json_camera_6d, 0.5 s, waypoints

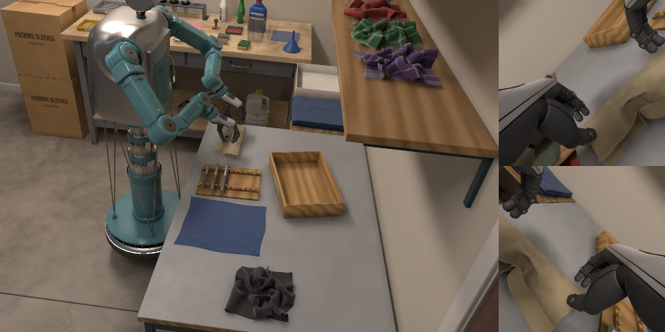R -93 -120 1985, 5 81 59, 100 0 -8, 24, tips 15 27 124, 21 67 125, 4 66 125. L -67 -221 2123, 4 81 58, -98 -8 19, 24, tips 15 -28 124, 21 -67 126, 4 -66 125. Base. Camera 1960, 6 -80 -59
{"right": {"position": [-0.093, -0.120, 1.985], "rotation": [0.062, -0.588, 0.806, 0.997, 0.000, -0.077], "gripper": 0.024, "thumb": [0.015, 0.027, 0.124], "index": [0.021, 0.067, 0.125], "middle": [0.004, 0.066, 0.125]}, "left": {"position": [-0.067, -0.221, 2.123], "rotation": [-0.199, 0.574, -0.794, -0.979, -0.081, 0.186], "gripper": 0.024, "thumb": [0.015, -0.028, 0.124], "index": [0.021, -0.067, 0.126], "middle": [0.004, -0.066, 0.125]}, "base": [0.000, 0.000, 0.000]}

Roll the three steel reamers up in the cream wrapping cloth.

{"right": {"position": [-0.089, -0.116, 1.983], "rotation": [0.075, -0.591, 0.803, 0.997, 0.022, -0.077], "gripper": 0.042, "thumb": [0.015, 0.016, 0.124], "index": [0.021, 0.077, 0.125], "middle": [0.004, 0.077, 0.125]}, "left": {"position": [-0.063, -0.221, 2.127], "rotation": [-0.185, 0.575, -0.797, -0.982, -0.090, 0.163], "gripper": 0.041, "thumb": [0.015, -0.017, 0.124], "index": [0.021, -0.076, 0.126], "middle": [0.004, -0.077, 0.125]}, "base": [0.000, 0.000, 0.000]}
